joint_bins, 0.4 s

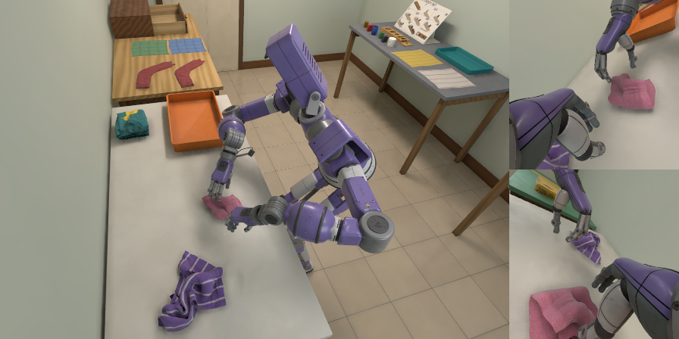R joints 89 26 -65 119 44 -72 31, 469 68 89, 9 10 -99, 64 76 13, 68, tips 15 6 124, 21 88 125, 4 88 125, -12 89 122. L joints 77 87 -51 127 86 -44 -1, 442 254 102, 5 -6 -100, -77 64 -8, 25, tips 14 -27 125, 21 -67 125, 4 -67 125, -13 -68 122. Torso joints 343. Base. Camera 619 855 1034, -23 -66 -71, -96 28 5

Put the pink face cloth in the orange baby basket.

131 124 127 124 135 127 123 126 128 139 129 128 119 128 128 120 129 128 119 128 127 130 127 127 132 132 124 68 128 128 128 128 128 128 128 128 128 128 128 128 128 128 128 128
